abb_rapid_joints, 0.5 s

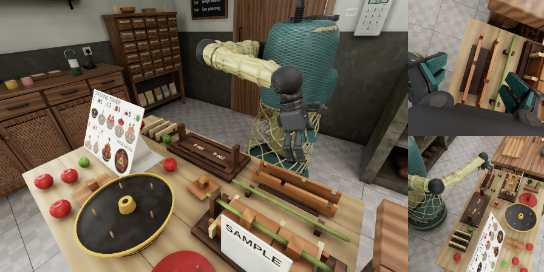R joints 99 -4 85 77 108 65 -21, 675 411 158, -7 38 -92, 98 18 0, 112. Torso joints 520. Base. Camera 1211 587 540, -52 -66 -54, -76 64 -5
MoveAbsJ [98.9,-4.5,85.0,77.2,107.8,65.1,-21.4], vmax, fine, tool0;
g_MoveTo 111.9;
Set_torso [520.4];
Set_base [0.0,0.0,0.0];

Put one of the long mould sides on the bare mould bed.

MoveAbsJ [97.1,-4.7,83.5,77.2,106.7,63.6,-21.3], vmax, fine, tool0;
g_MoveTo 74.0;
